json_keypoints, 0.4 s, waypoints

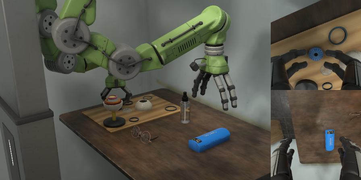R 420 -298 228, 0 0 -100, 0 100 0, 126, tips 18 -74 147, 18 74 147, -18 74 147, -18 -74 147. L 385 316 29, 0 0 -100, 93 -36 0, 43, tips 18 30 130, 18 -29 131, -18 -29 131, -18 29 131. Base. Camera -396 -1189 679, 48 82 -33, 85 -52 -5
{"right": {"points": [419.9, -298.1, 348.4, 419.8, -371.1, 228.4, 419.8, -225.0, 228.5], "thumb": [18.5, -73.8, 146.7], "index": [18.4, 73.6, 146.7], "middle": [-18.4, 73.6, 146.7], "ring": [-18.4, -73.6, 146.7]}, "left": {"points": [385.0, 315.4, 148.7, 414.8, 304.7, 28.8, 356.1, 327.0, 28.7], "thumb": [18.0, 29.6, 130.3], "index": [18.4, -29.3, 130.5], "middle": [-18.4, -29.4, 130.6], "ring": [-18.4, 29.3, 131.0]}, "base": [0.0, 0.0, 0.000]}

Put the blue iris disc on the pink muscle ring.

{"right": {"points": [420.0, -298.2, 348.3, 420.0, -371.2, 228.3, 420.0, -225.1, 228.3]}, "left": {"points": [384.5, 314.9, 127.5, 414.7, 304.2, 7.6, 355.9, 326.5, 7.3], "thumb": [18.0, 29.5, 130.3], "index": [18.4, -29.1, 130.7], "middle": [-18.4, -29.5, 130.5], "ring": [-18.4, 28.8, 130.9]}, "base": [-0.1, 0.0, 0.000]}
